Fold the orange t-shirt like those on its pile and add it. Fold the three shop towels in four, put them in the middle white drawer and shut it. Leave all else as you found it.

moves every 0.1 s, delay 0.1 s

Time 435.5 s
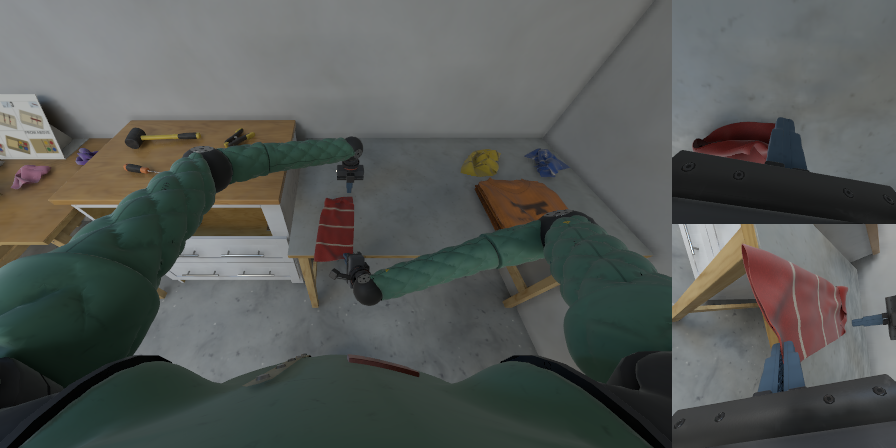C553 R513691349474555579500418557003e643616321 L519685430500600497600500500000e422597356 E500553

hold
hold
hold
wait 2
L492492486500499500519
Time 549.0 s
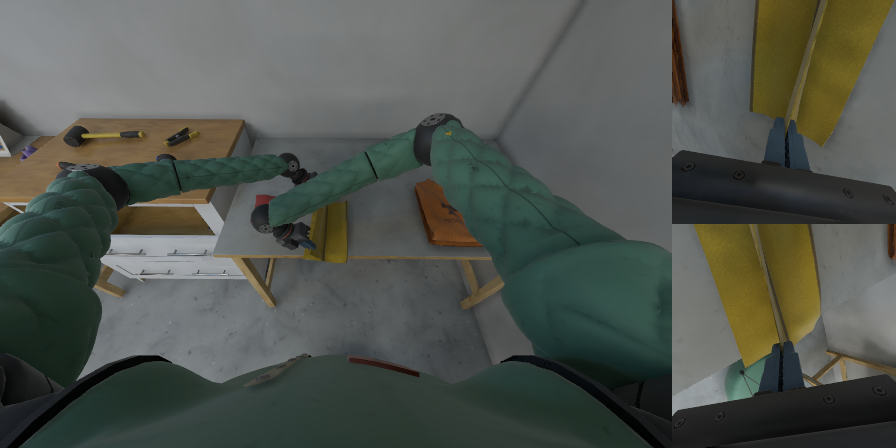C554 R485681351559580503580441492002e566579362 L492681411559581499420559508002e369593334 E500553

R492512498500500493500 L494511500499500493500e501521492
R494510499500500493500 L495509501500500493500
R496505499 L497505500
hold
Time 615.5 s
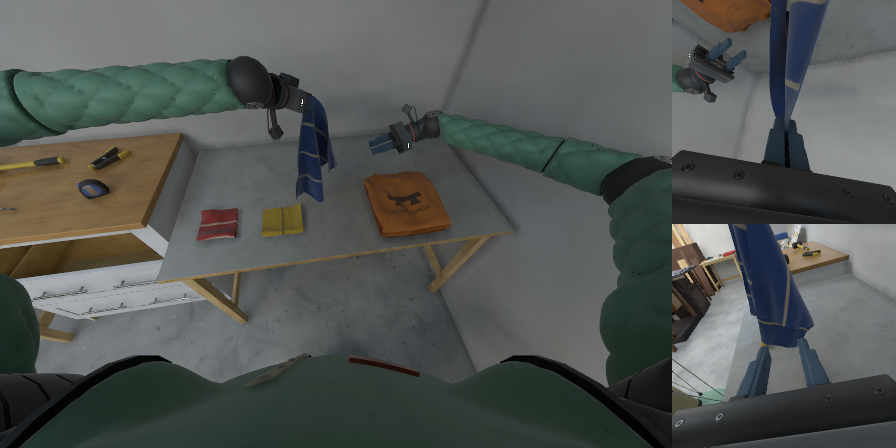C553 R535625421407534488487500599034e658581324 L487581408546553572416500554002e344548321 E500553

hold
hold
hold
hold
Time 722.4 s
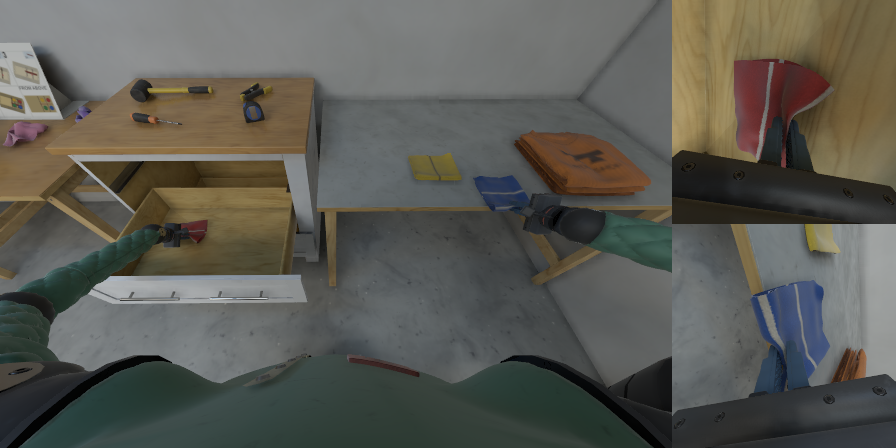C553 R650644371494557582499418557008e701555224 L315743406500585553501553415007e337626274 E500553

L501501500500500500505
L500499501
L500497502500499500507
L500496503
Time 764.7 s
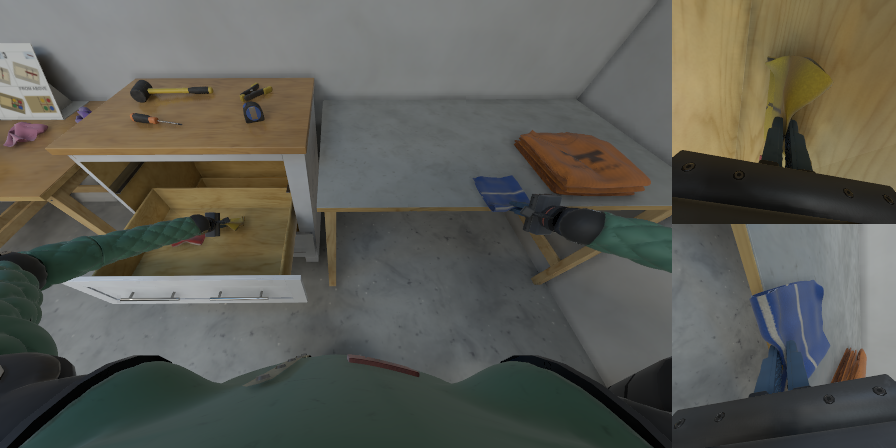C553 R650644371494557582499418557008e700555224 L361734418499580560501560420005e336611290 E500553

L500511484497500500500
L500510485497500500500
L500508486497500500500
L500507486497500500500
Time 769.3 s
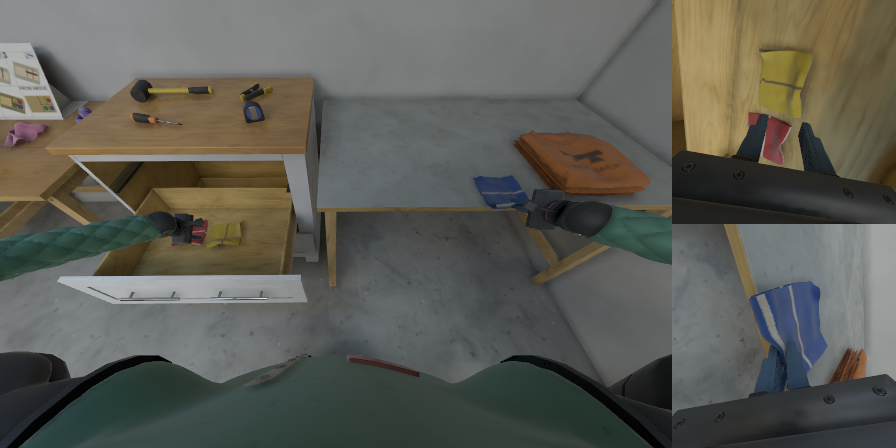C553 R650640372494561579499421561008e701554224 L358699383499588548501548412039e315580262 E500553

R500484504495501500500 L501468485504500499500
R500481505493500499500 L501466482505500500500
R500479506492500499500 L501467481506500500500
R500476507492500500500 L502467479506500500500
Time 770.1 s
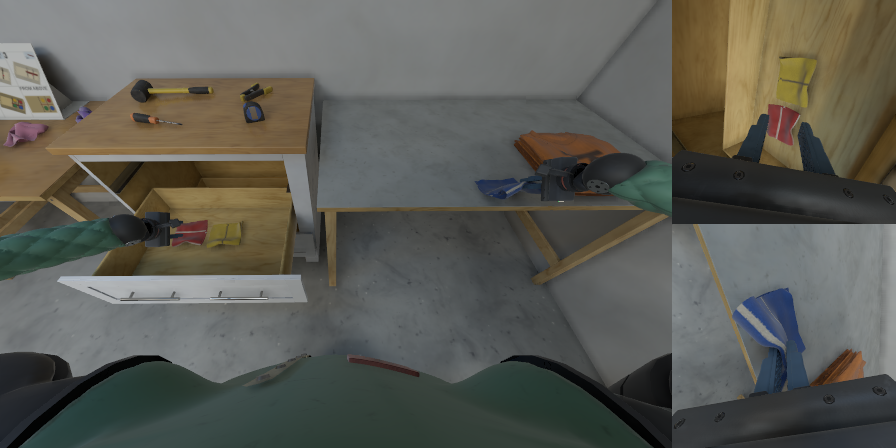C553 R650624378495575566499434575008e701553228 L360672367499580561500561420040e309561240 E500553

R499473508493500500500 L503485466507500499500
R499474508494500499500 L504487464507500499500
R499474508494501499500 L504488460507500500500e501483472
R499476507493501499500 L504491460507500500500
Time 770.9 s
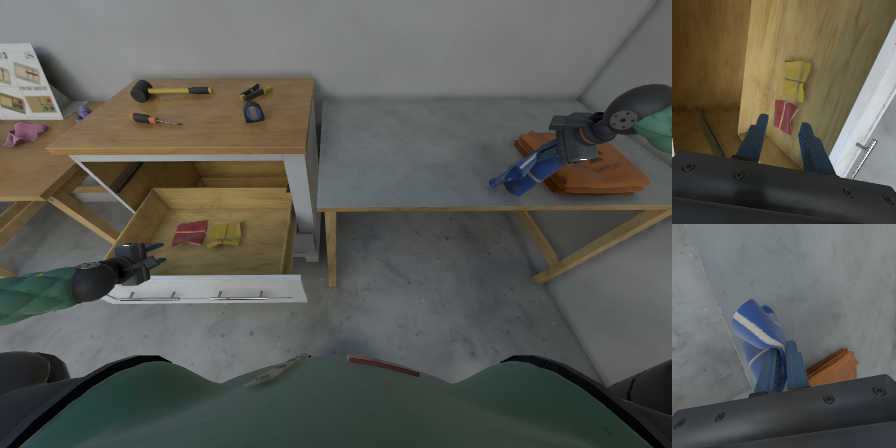C553 R649604384496586550499450586008e700555241 L363664336499566575501575434039e310545216 E500553

R474487501497501498500 L505512456507501500500
R469489500498501498500 L506515460507500500500e501505489
R466492500498501499500 L506516468507500500500
R465495499497500499500 L505515477507500500500
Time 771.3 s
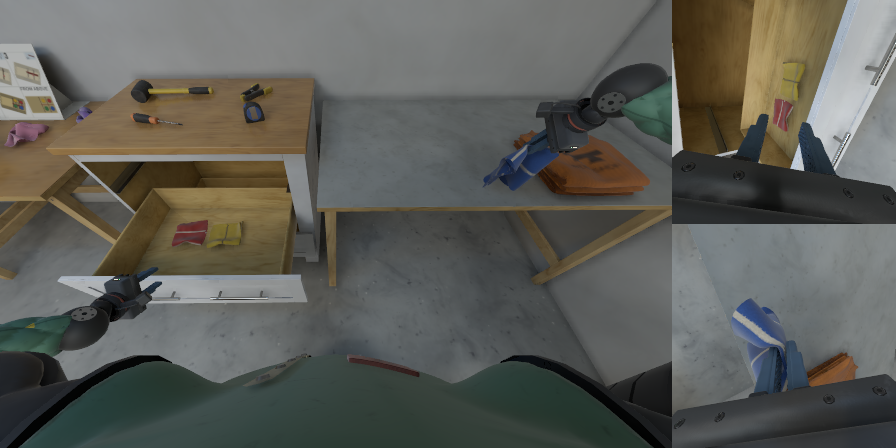C553 R639599385499589546499454589008e700556250 L365669318499557582501582443039e311544209 E500553

R463498499e495502529 L504516483505500500500
R460499499499500500500e494501529 L504518488504500500500
R457498499499500501500e493503531 L504519491503500500500
R454498498e491504536 L503520491503500500500e496515527
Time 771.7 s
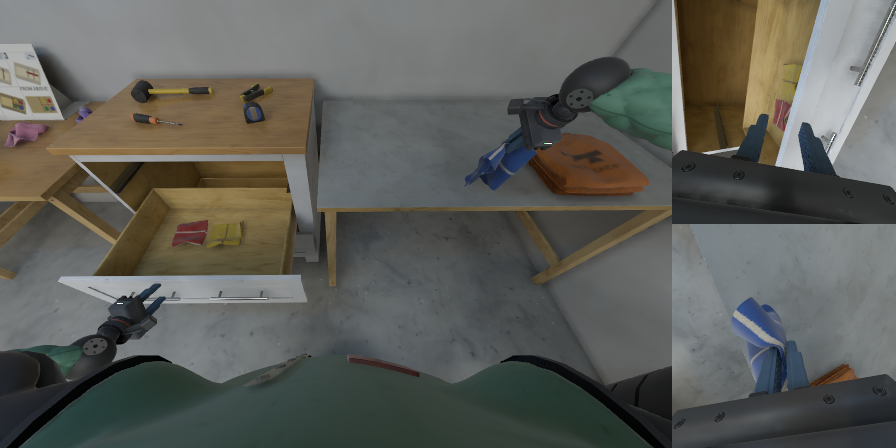C553 R622599385500590543499457590008e698557261 L368677310499550587501587450039e310549213 E500553

R452498499499500500500e489504539 L502521492503500500500
R450499499 L503522494503500500500
R448499499499500500500 L503522496504500500500
R448498498 L503521496504500500500
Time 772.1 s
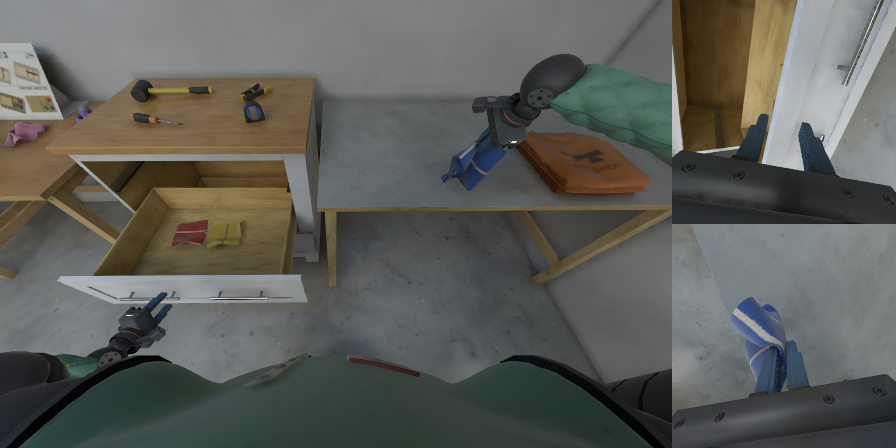C553 R602598385500591542499458591008e693559276 L369686307499546589501589454039e309555224 E500553

R450499498499500500500 L503521497503500500500
R452499498e477503545 L502520498502500501500
R453499498e477502543 L502519499502500501500e503521521
R454498498e475503542 L502519499
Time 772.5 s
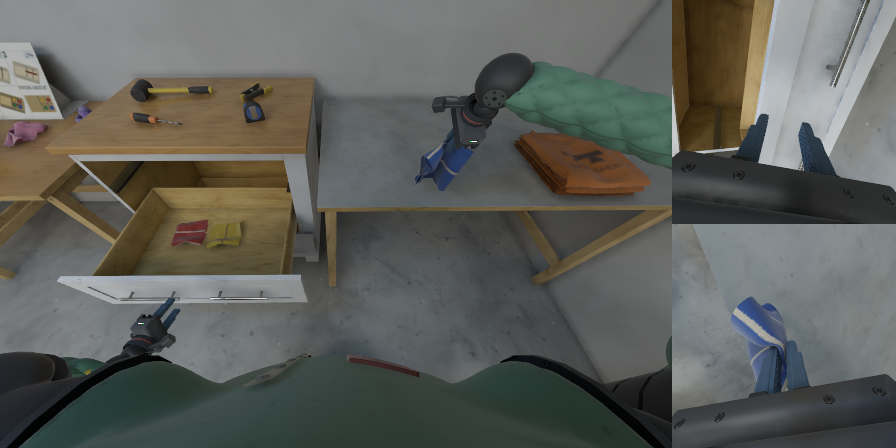C553 R580598384500591540500460591008e685561295 L370696306500542591500591458039e309565234 E500553

R453499498e471505544 L503519499501500500500
R455498499e471502541 L502516501
R455499499 L502518500501500500500e504521510
R453498499 L502518500502499500500e504522509
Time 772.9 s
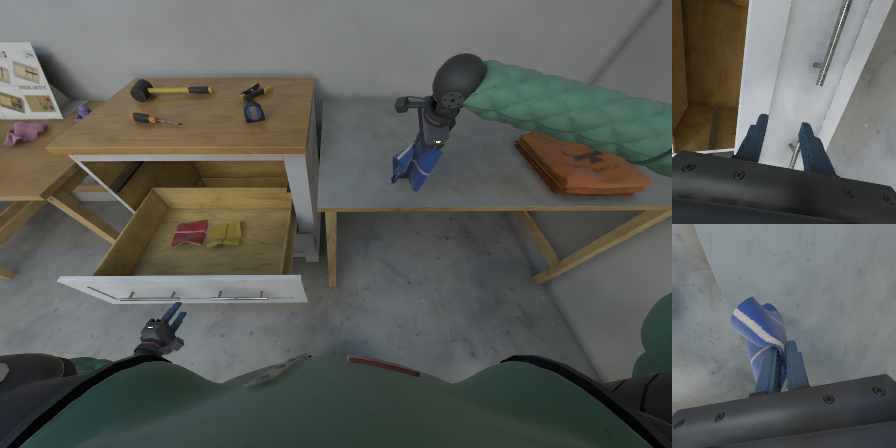C553 R559598384500591541499459591008e674562312 L371705305500540592500592460039e311573241 E500553

R455499498 L501517500e504519511
R453498498 L502516502501500500500e505518514
R454499499 L502517502501500500500e505517515
R456499499 L502516501501500500500
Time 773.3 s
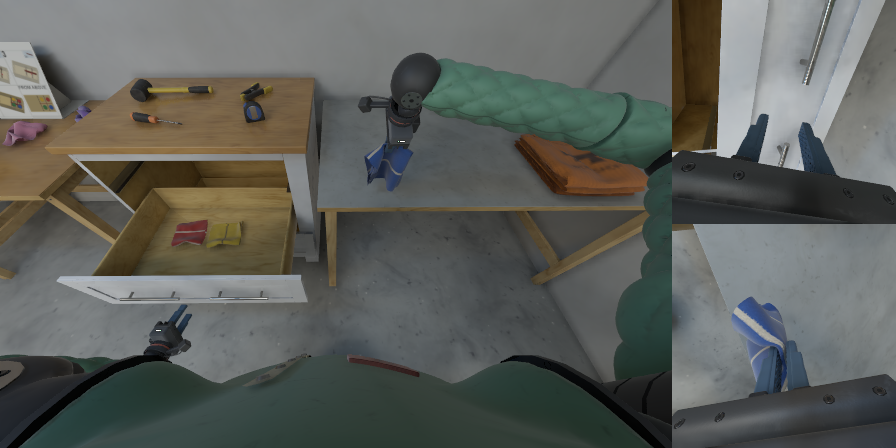C553 R539598384500591541499459591008e659562329 L371712306499538592501592462039e313581245 E500553

R474499498 L501509501
hold
hold
hold
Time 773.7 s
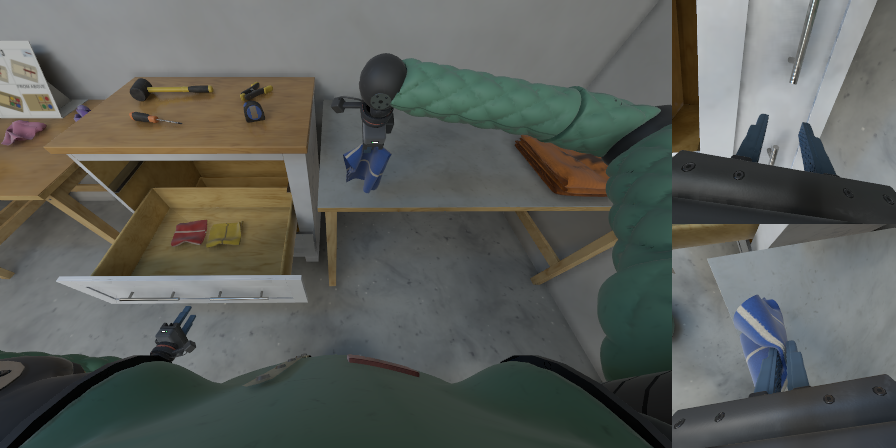C553 R527598383500591541499459591008e650563337 L372718306499537593501593463039e315586248 E500553

hold
hold
R500499500
R501499500 L501499500
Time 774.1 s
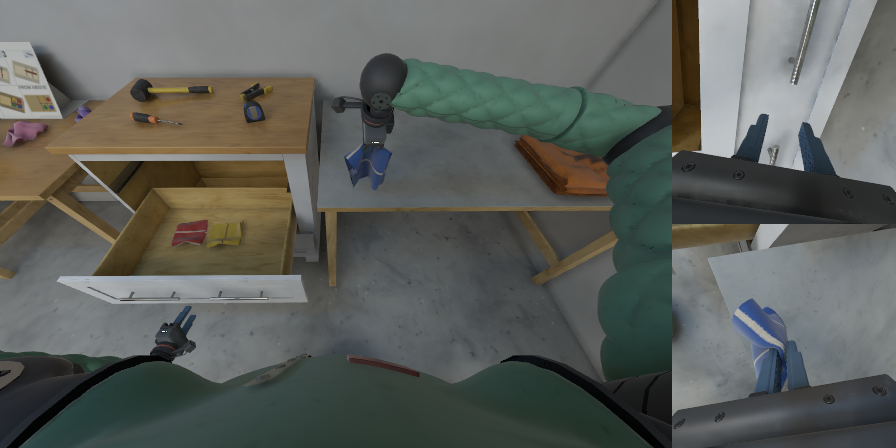C553 R527598384500591541499459591008e649563337 L372718306499537593501593463039e314586248 E500553

hold
hold
hold
hold
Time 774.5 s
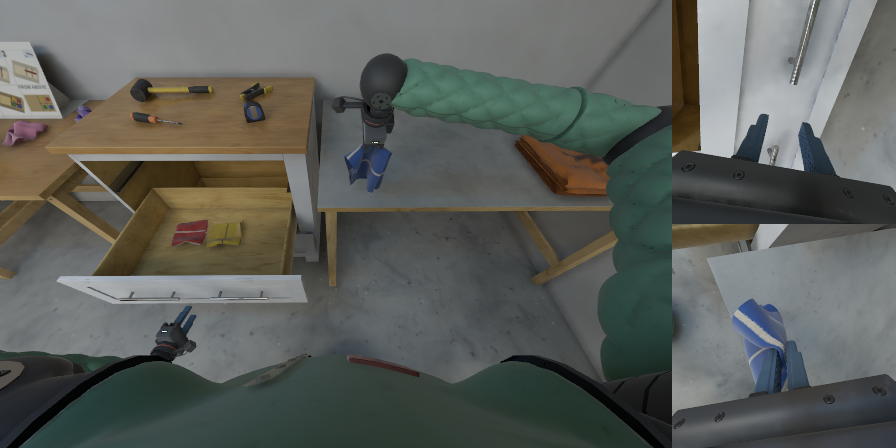C553 R527598384500591541499459591008e650563337 L372718307499537593501593463039e314586249 E500553

hold
hold
hold
hold
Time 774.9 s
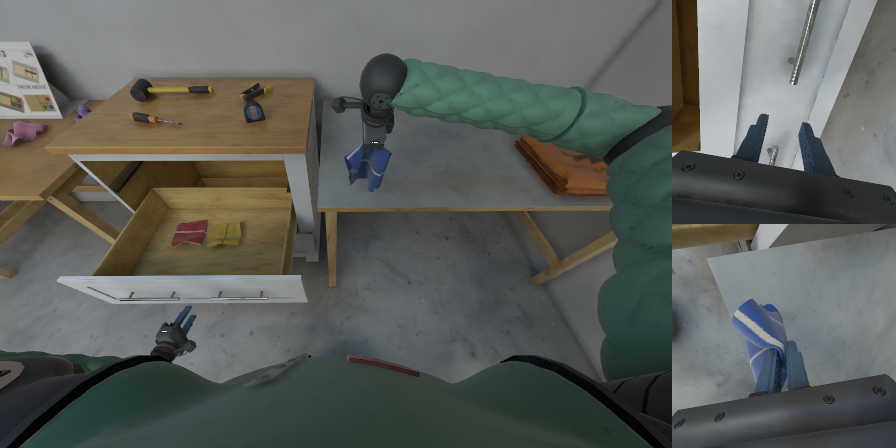C553 R527598384500591541499459591008e650563337 L372718307499537593501593463039e314586249 E500553

hold
hold
hold
hold
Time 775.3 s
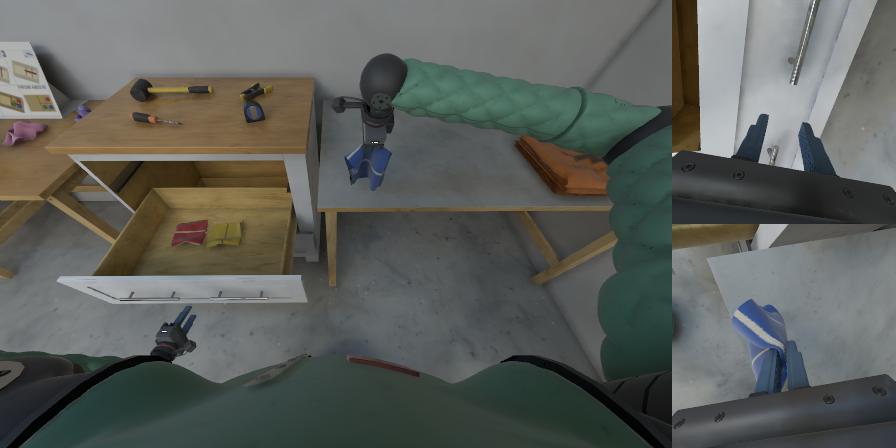C553 R527598384500591541499459591008e650563337 L372718307499537593501593463039e314586249 E500553

hold
hold
hold
hold
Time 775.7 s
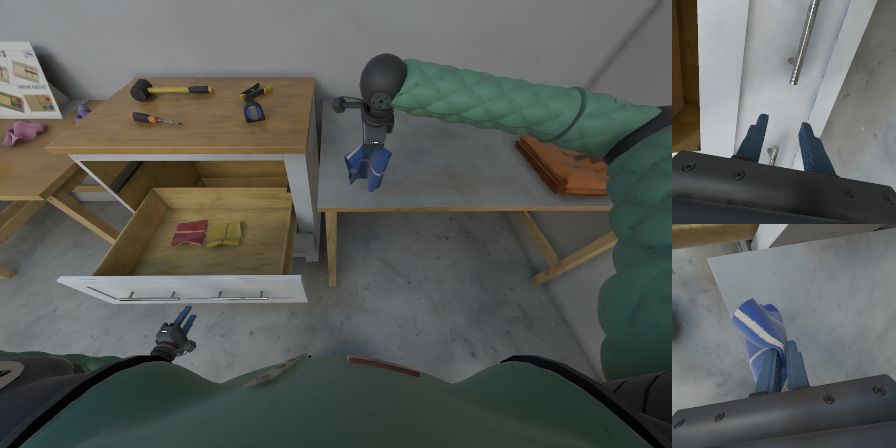C553 R527598384500591541499459591008e650563337 L372718307499537593501593463039e314586249 E500553

hold
hold
hold
hold
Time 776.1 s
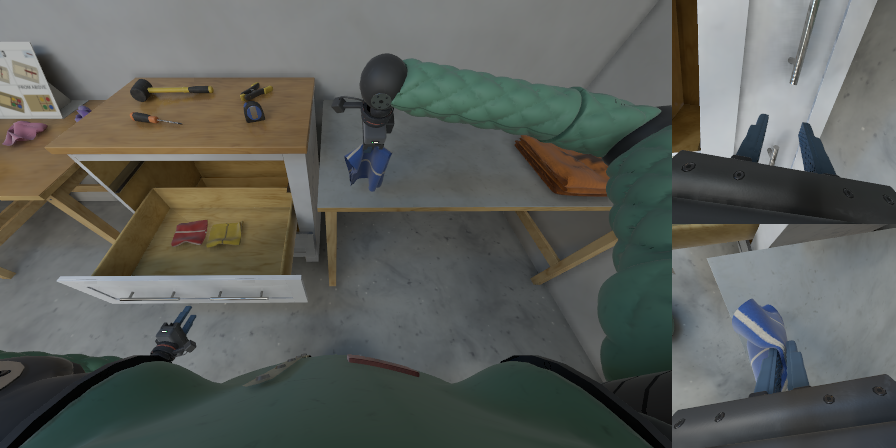C553 R527598384500591541499459591008e650563337 L372718307499537593501593463039e314586249 E500553

hold
hold
hold
hold
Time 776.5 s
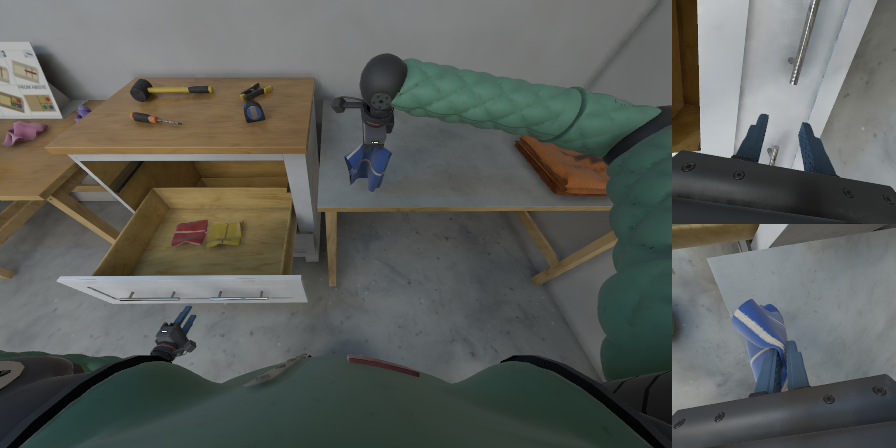C553 R527598384500591541499459591008e650563337 L372718307499537593501593463039e314586249 E500553

hold
hold
hold
hold
hold
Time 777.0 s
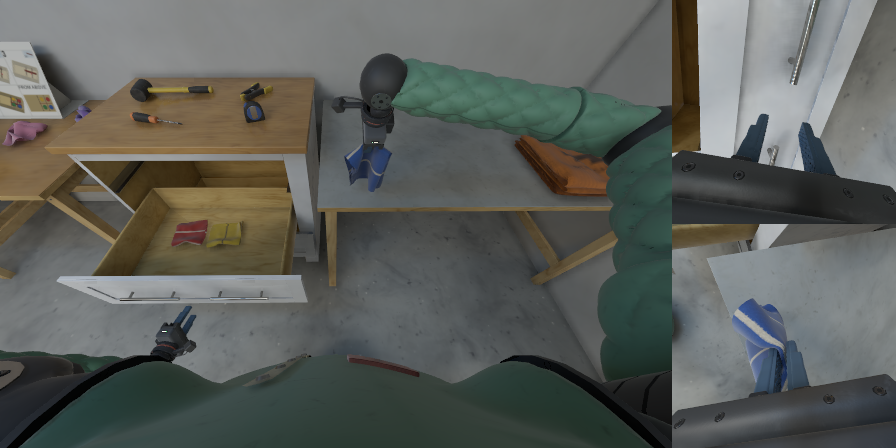C553 R527598384500591541499459591008e650563337 L372718307499537593501593463039e314586249 E500553

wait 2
B500503500
B500512500
B500523501
B500533501
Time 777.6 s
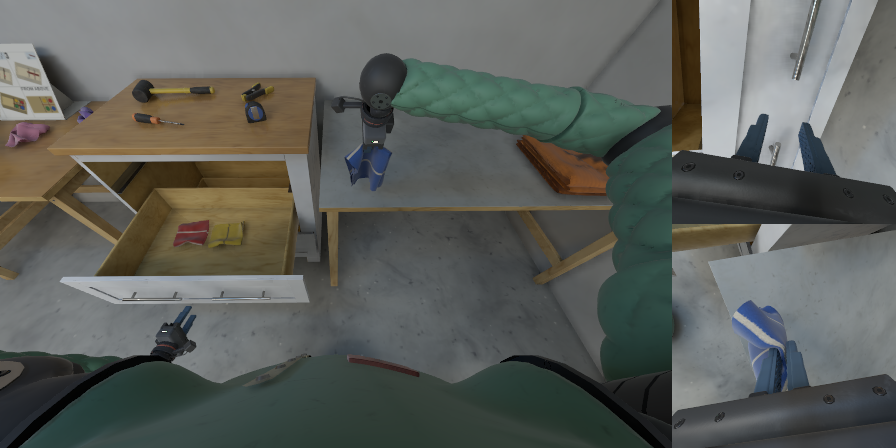C553 R526598384500591541500459591008e649563338 L371717306499537593501593463039e314586249 E500553

B500541501
B500547501
B499548501
B499549501
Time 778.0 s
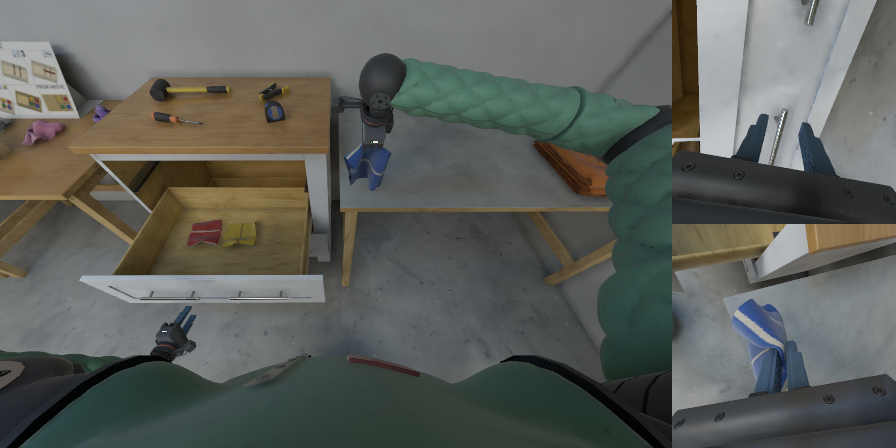C553 R526598384500591541499459591008e652563338 L372718306499537593501593463039e317586249 E500553

B500545502
B500540502
B500530501
B500521501
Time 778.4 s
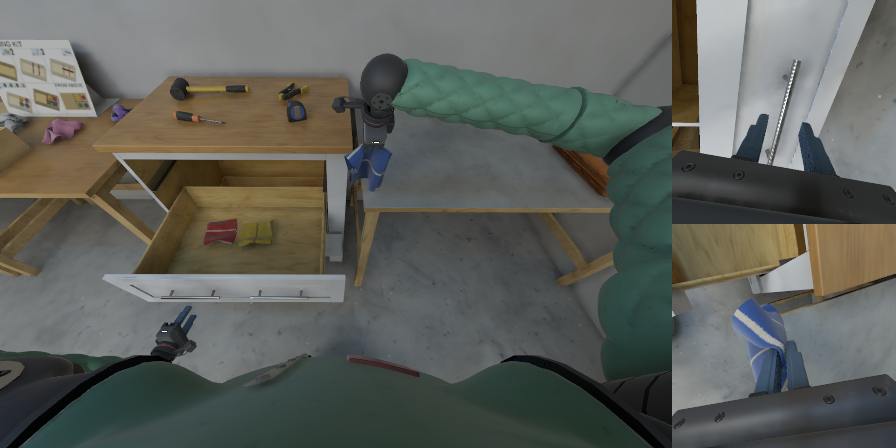C553 R527598384500591541499459591008e653563337 L373718307499537593501593463039e317586249 E500553

hold
hold
hold
hold
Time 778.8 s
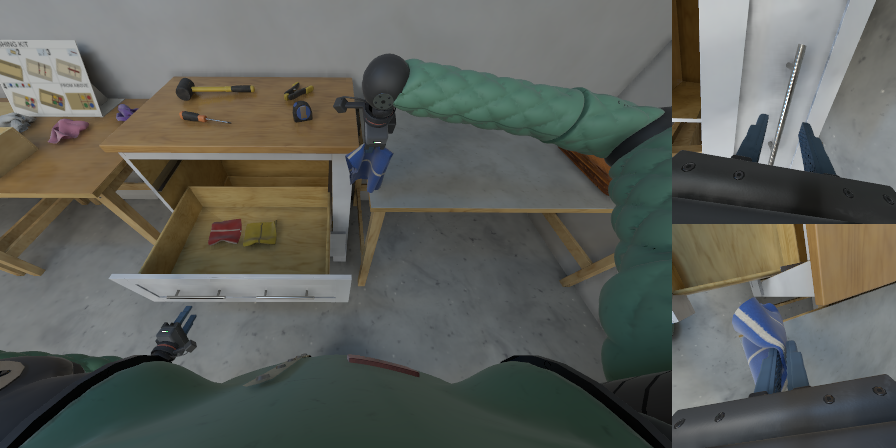C553 R528598384500591541500459591008e651563337 L373717307499537593501593463039e314586249 E500553

hold
R499498499
hold
hold
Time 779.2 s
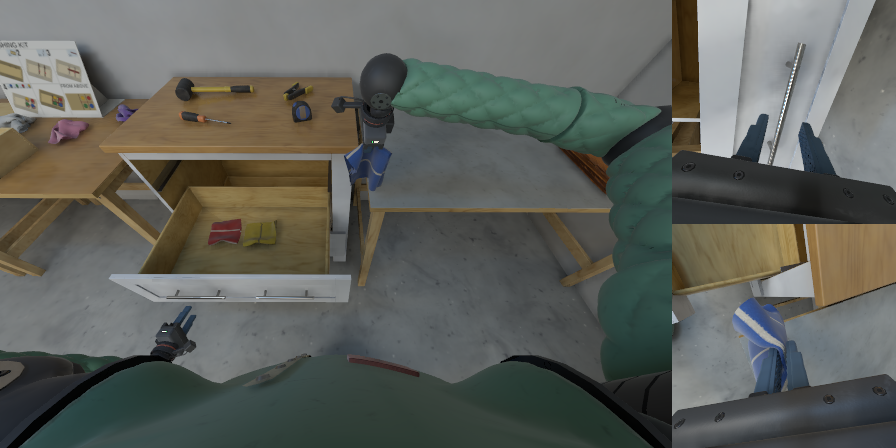C553 R527598384500591541499459591008e650563337 L372718306499537593501593463039e315586249 E500553

hold
R501499499
hold
hold
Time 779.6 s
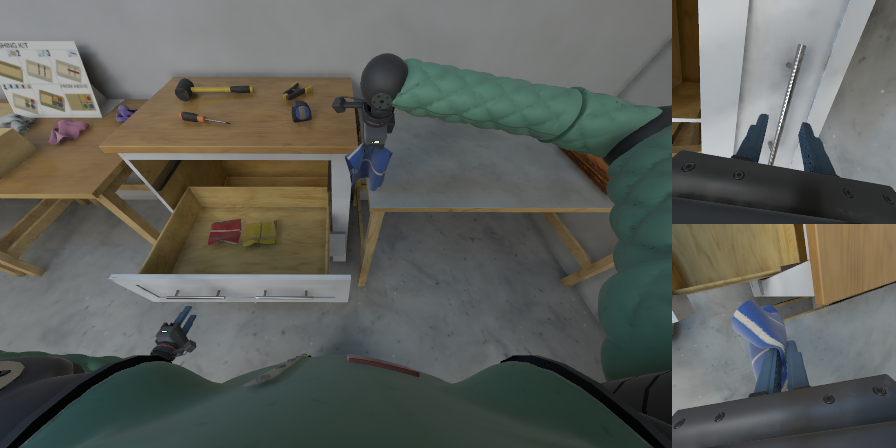C553 R527598384500591541499459591008e650563337 L372718307499537593501593463039e314586249 E500553

hold
hold
hold
hold
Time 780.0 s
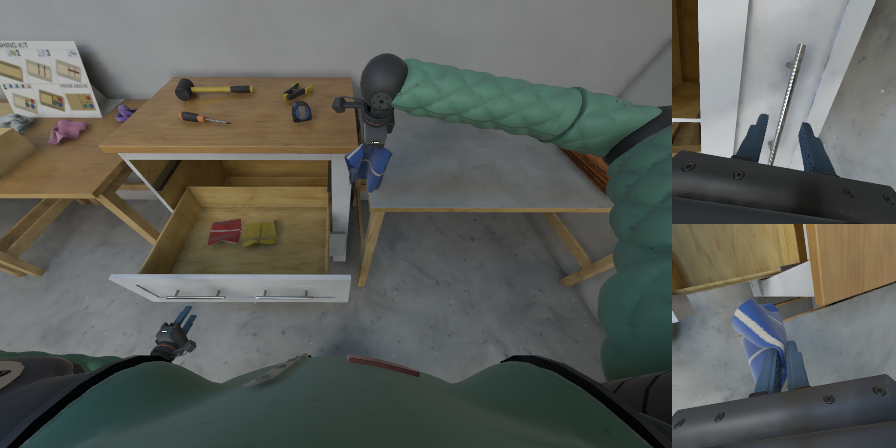C553 R527598384500591541499459591008e650563337 L372718307499537593501593463039e314586249 E500553

hold
hold
hold
hold
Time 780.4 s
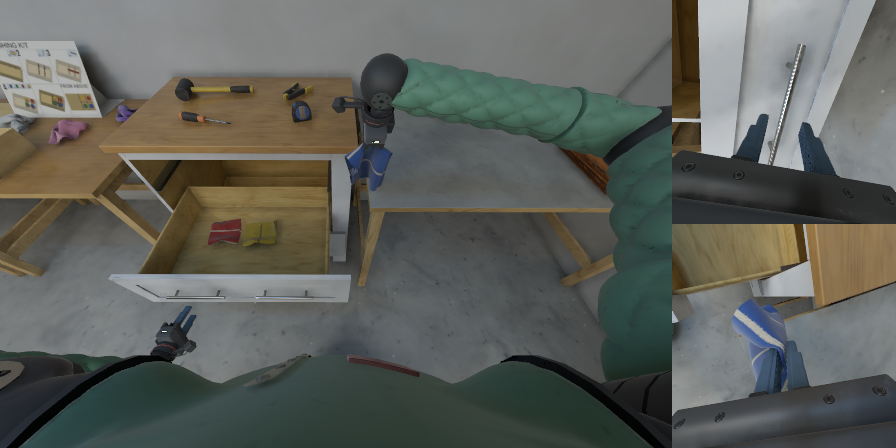C553 R527598384500591541499459591008e650563337 L372718307499537593501593463039e314586249 E500553

hold
hold
hold
hold
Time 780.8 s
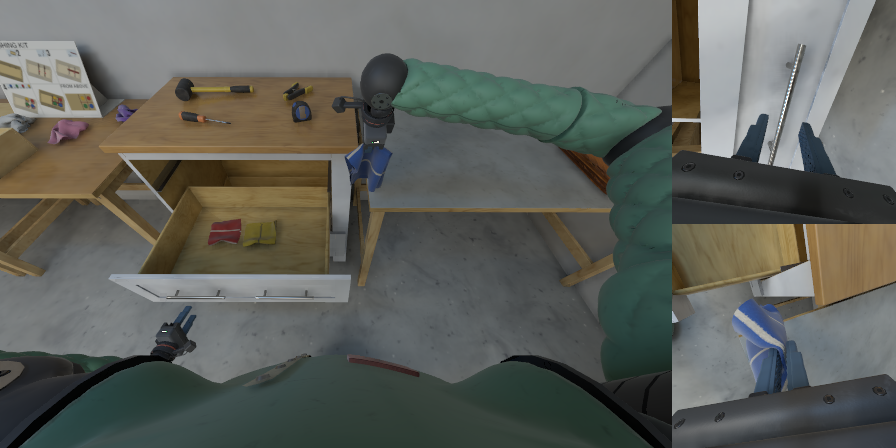C553 R527598384500591541499459591008e650563337 L372718307499537593501593463039e314586249 E500553

hold
hold
hold
hold
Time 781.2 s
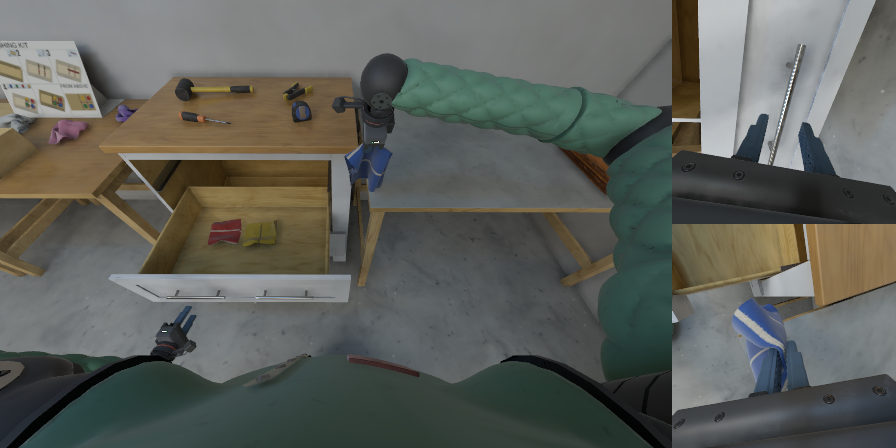C553 R527598384500591541499459591008e650563337 L372718307499537593501593463039e314586249 E500553

hold
hold
hold
hold
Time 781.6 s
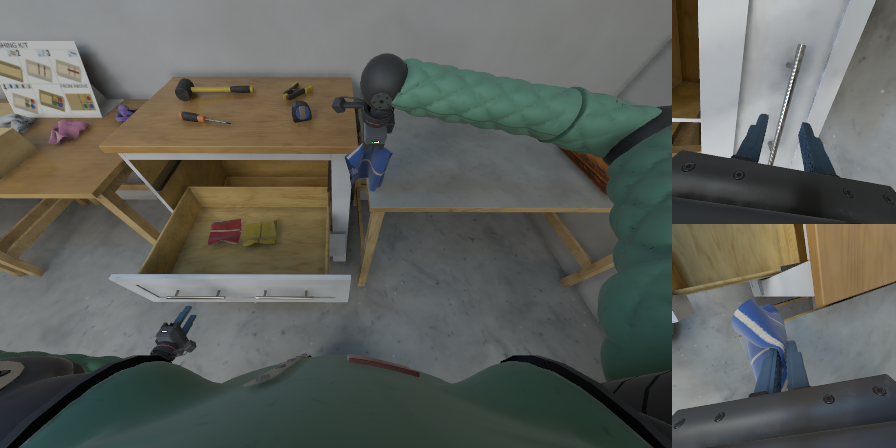C553 R527598384500591541499459591008e650563337 L372718307499537593501593463039e314586249 E500553

hold
hold
hold
hold
hold
